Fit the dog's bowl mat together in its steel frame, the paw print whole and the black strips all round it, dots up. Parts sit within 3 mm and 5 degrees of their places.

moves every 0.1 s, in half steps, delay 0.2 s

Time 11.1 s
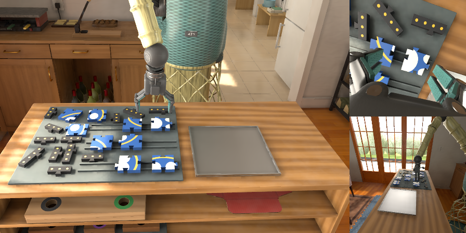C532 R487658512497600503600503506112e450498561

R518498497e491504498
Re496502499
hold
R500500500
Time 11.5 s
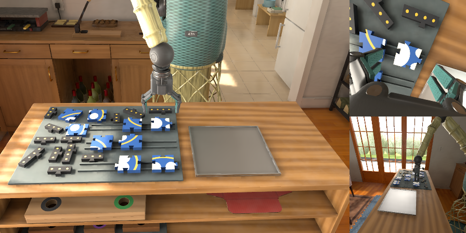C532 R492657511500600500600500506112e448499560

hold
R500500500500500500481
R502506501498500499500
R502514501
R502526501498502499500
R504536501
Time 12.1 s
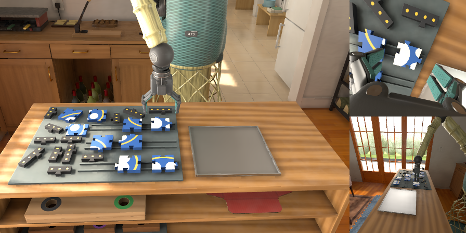C532 R492659511500600500600500506095e449500559

R503542503
R502544501
R500536500
R499528502
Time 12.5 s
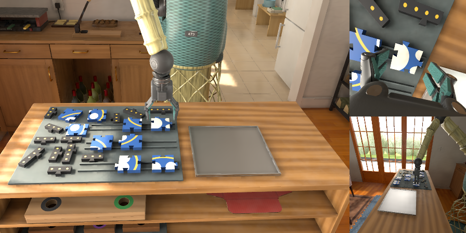C532 R492667511501600499600499505093e453505554

R500516500
hold
hold
R499500502498500499481
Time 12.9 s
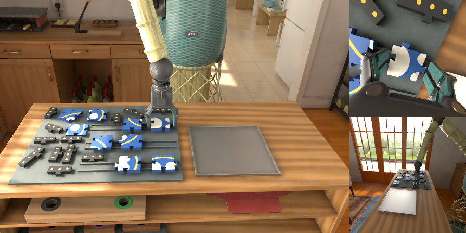C532 R492672511501600499600499505093e456507552

hold
hold
hold
hold
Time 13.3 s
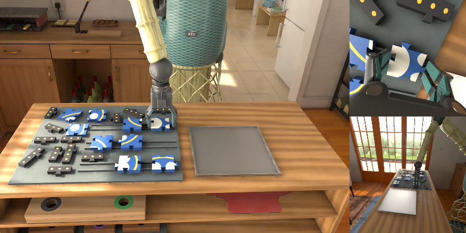C532 R492672511501600498600499505081e455507552

hold
R503492500
R503480500502500501490
R503468500502502501500
R505460497500506500500e483478520
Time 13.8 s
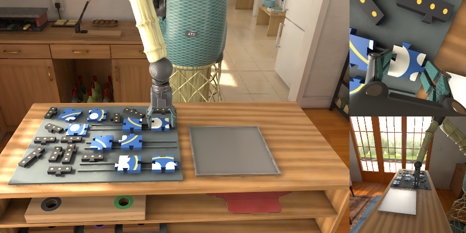C532 R492671511501600499600499505081e455506553

R515462492500516500500e496480517
R529468485500528500500e519484511
R546478476500534500500
R560486470500538500500
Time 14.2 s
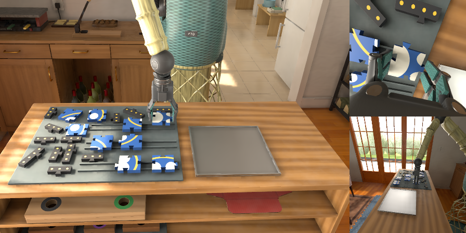C532 R494663510501600499600499496079e455501557

R563494467500538500500
R561498465500538500500
R564500465500538500500
R567500465500536500500e559514490
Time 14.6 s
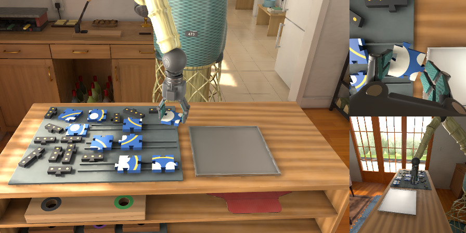C532 R507660503501600499595499467079e469502555

R568500466500538500500e557516491
R564500468498538499500
R565498466498538499500
R565498466500536500500
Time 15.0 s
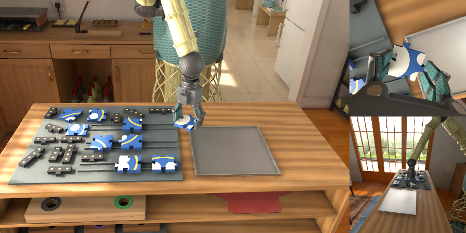C532 R522661496500600500581499441079e483506553

R565500466500538500500
R564500465500538500500
R561500468498538499500e557522498
R557500470498538499500e549522497
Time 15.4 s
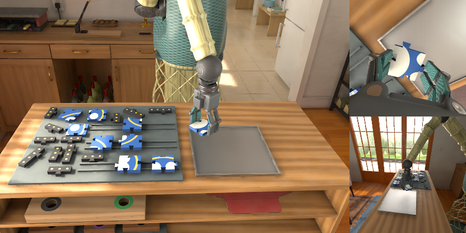C532 R536660488500600500561500420079e497510553

R553502472499538502500e532526493
R548506475499538502500e513530485
R539510478498538499500e503530481
R534514482498536499500e498528480
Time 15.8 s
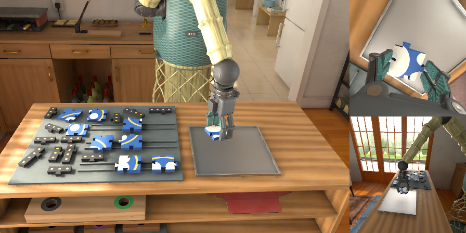C532 R549661482500600500535500406079e505516551

R527518486500532500500e497530479
R522516490500526500500e497526482
R514514493500516500500e495520488
R507510495e492514491
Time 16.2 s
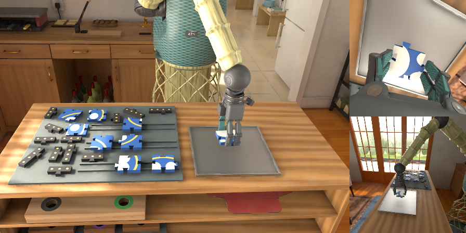C532 R555664478500600500509500400079e504523547

R503506500e488510490
Re485504493
hold
hold
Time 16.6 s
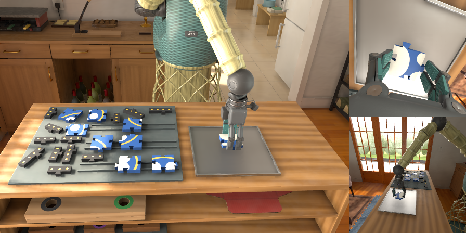C532 R557666478500600500505500400079e502525545

R501498498500502500500
hold
R500500500
hold
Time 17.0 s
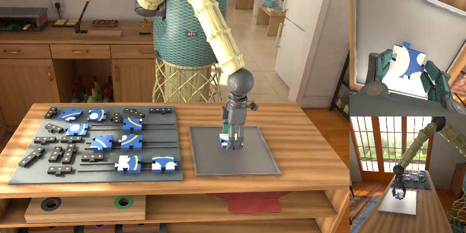C532 R557666477500600500504500400079e502525545

hold
hold
R499498502
hold
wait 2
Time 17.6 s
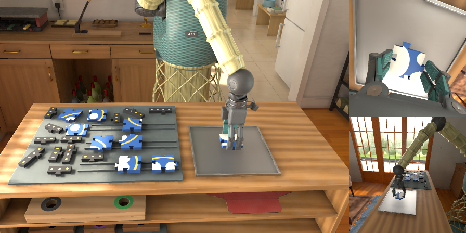C532 R557666478500600500504500400079e502525545

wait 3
R503506503498498499500
R506514502
R506520502497498500500
R503524503
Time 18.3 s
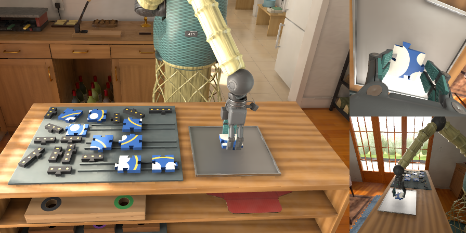C532 R557668478501600499505499400079e502526544

R502524504
R502520501
R500514500
R500510500
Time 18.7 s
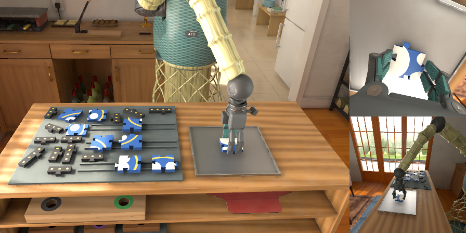C532 R558673478501600498505498400079e505529544

R500506500
R500504500500500500515
hold
hold
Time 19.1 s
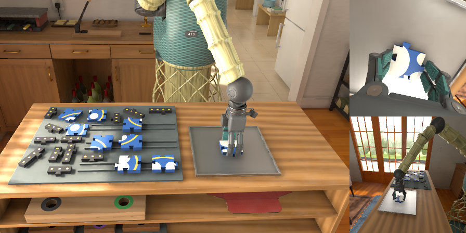C532 R558674478501600498505498400081e505530543

hold
hold
hold
R500488500
R500474500
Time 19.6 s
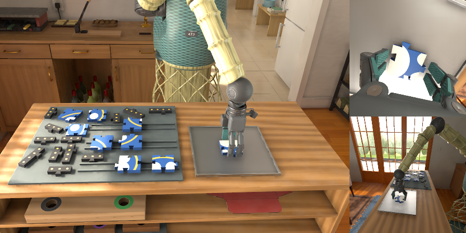C532 R558674478501600498505498400095e505530543

R497458500498498499500e485474508
R493452499500494500500e475472508
R477456493500484500500
R458464488500472500500
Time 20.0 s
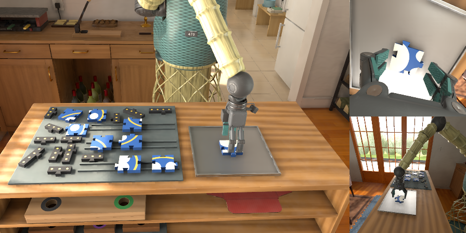C532 R557666478501600498507498400095e502525545

R436474480502466501500
R420484474502462501500
R411494472500462500500e408506482
R408498472500462500500
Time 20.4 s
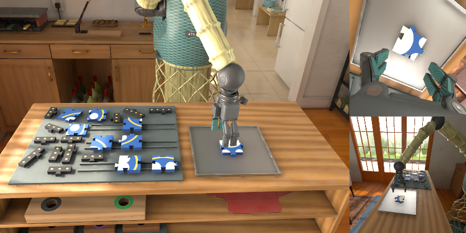C532 R544660474501600498532498405095e488521544

R407500471502462501500
R410500470502464501500
R408500472500462500500e411518490
R408500472500462500500e409520493
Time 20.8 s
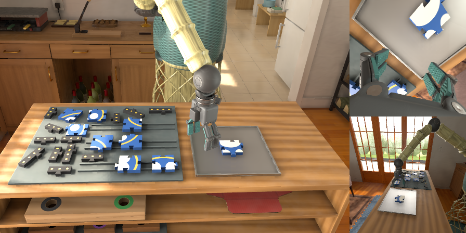C532 R524660467501600498557498418095e469524540

R407500471500462500500e416522497
R410500470502462501500e422524499
R411500472502464501500e425524502
R410500470500464500500e426524503
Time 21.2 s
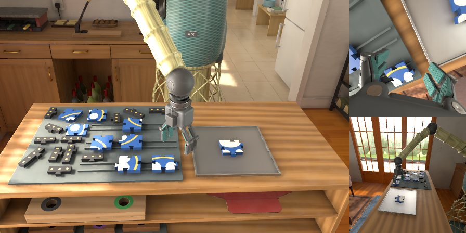C532 R503660461501600499579499439095e449529540

R413500473500462500500e431526504
R419500475499462502500e438526505
R429504476499464502500
R433506477500462500500
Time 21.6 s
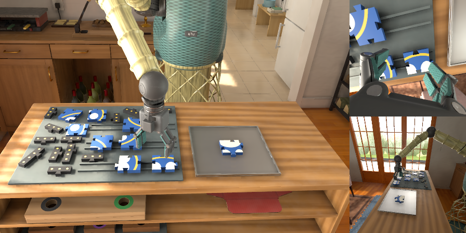C532 R484661454501600499593499464095e434535540

R445512482500462500500
R453518484500464500500
R465520489500468500500
R474520494500474500500
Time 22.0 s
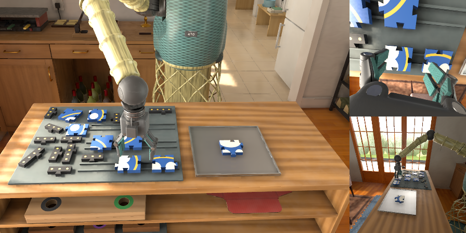C532 R470663450501600500600499492095e424541541

R481514494499484502500e484518500
R490510497
R496506499500498500500
R498502499
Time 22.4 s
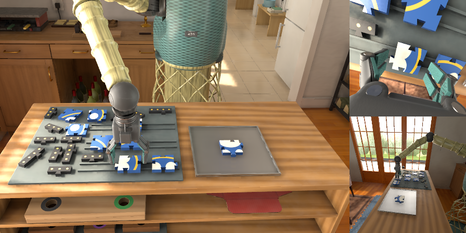C532 R466667448500600499600500505095e421546541

hold
hold
hold
R502504501
R499510502499502502500
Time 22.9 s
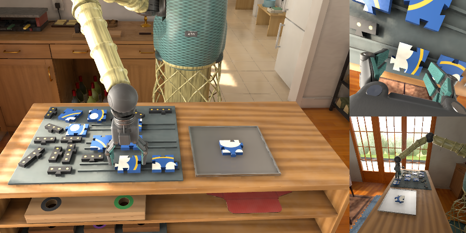C532 R465667448501600500600499505095e421546541

R499514502
R500516500
R502516501
R502512501
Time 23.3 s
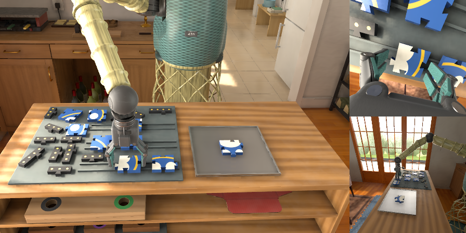C532 R465670448500600499600500505095e421547540

R502506501
hold
R500500500500500500486
hold
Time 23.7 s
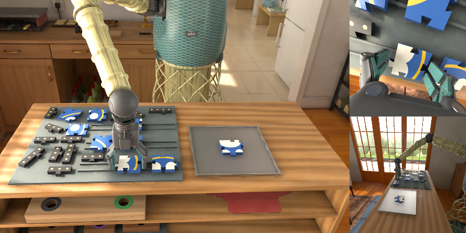C532 R465672448500600499600500505095e422548540

hold
hold
hold
hold
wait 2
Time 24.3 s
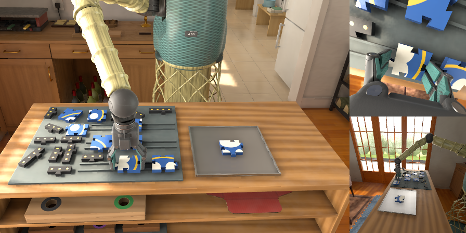C532 R465672448500600499600500505084e422548539

hold
R502500501500500500496
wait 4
R500492500
R502480501
R503466503500496500500
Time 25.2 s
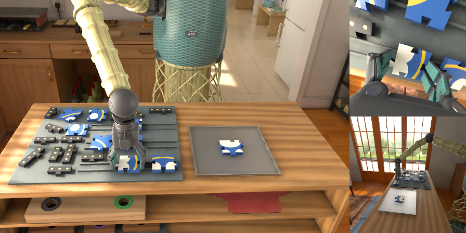C532 R465672449500600499600500505082e422548540

R509460505500492500500e492482509
R524462512500484500500
R543470521500474500500
R565476532500466500500
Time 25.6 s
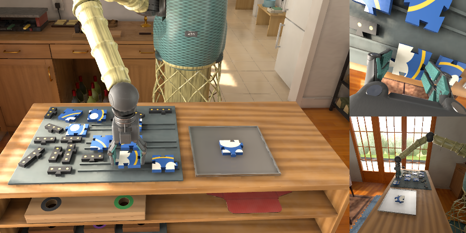C532 R467665449500600499600500509082e421543542

R583484542502462501500e521482500
R593494548502462501500e525488495
R593498548501462498500
R590498548501462498500
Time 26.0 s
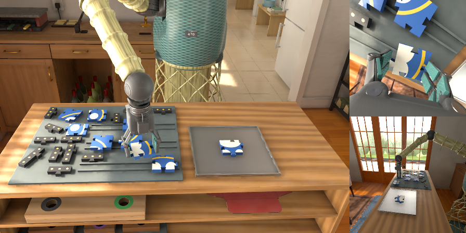C532 R482660457500600499594501535082e425539541

R596498548501462498500
R598498549500462500500e540494490
R596498548500462500500e537498490
R593500548501464498500e540498490
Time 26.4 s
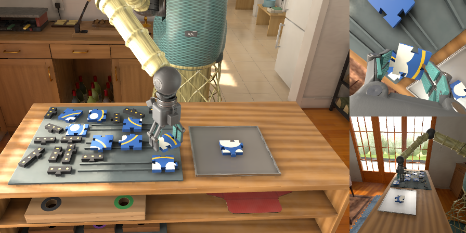C532 R503660468500600499580501560082e434536540

R593500548501464498500e546498489
R593500548500462500500e549500489
R595498546500462500500e549502489
R589498547501462498500e549504489
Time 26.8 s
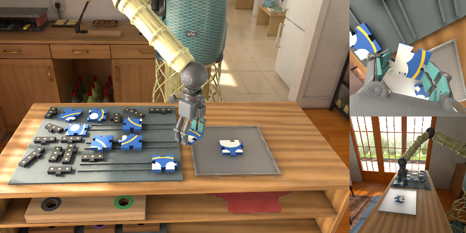C532 R523660478500600499559501580082e445536537

R584500543501462498500e547506490
R577504539501462498500e543510489
R570510535500462500500e540514490
R559518529500464500500e536520489
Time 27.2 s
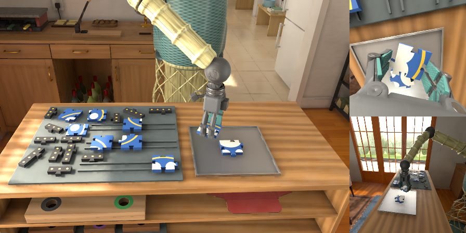C532 R543660488500600499533500594082e455537535

R549526526501464498500e532526487
R538528520501468498500e523526488
R528530516498474499500e519526490
R519522508498486499500
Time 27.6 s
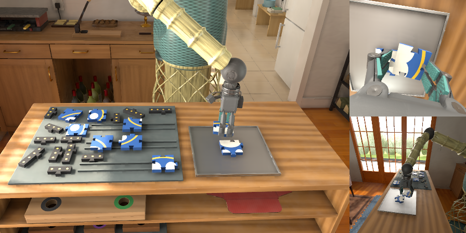C532 R555665494500600500506500600082e463542532

R512516508500494500500
R507508504
R503504503
R500500500
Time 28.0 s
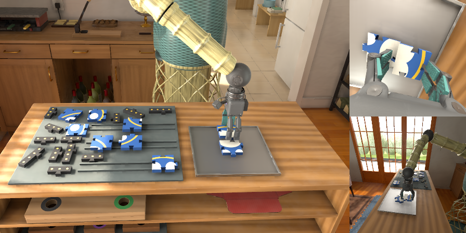C532 R559670496500600500496500600082e466545531

hold
hold
hold
hold
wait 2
